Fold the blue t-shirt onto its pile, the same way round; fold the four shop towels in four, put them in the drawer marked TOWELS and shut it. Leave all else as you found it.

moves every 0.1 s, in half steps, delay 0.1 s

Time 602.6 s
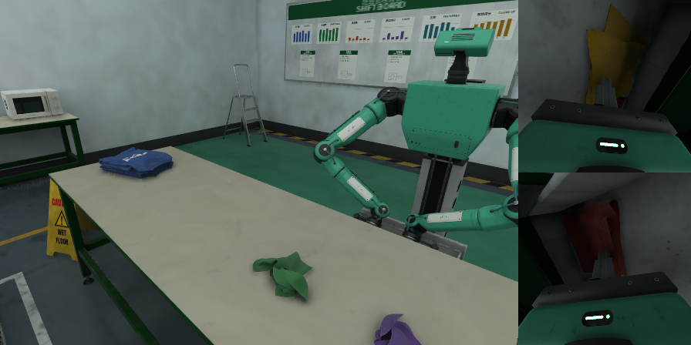C522 R612708520447569452548572550000e582614592 L644709491450569448452428451000e716619458

Re503500492
hold
R499506501501500501500
hold
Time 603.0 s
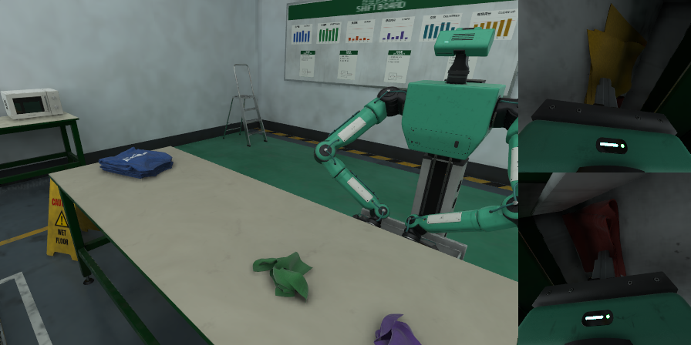C522 R611708520446568451548573549000e583614591 L643709490449568447452427451000e716619458

hold
R505492509503500497500 L507490504501500499500e497492494
R515474516504500496500 L515474513504500496500e499486487
R524454525507500490500 L526456525509500492500e505478479
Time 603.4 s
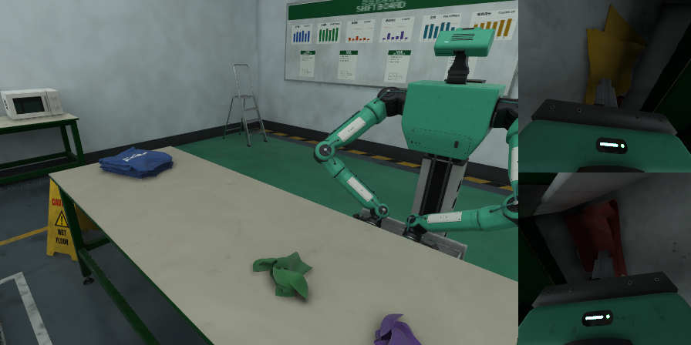C522 R613704522447570452549571551000e582613592 L645705492451570449451429449000e716618457

R532442533512498486500 L536444535513500488500e509474475
R535440539515496481500 L539440540517500483500e508470473
R535442539516496476510 L536440538520500481510
R529440533515496475506 L529436530520500481506
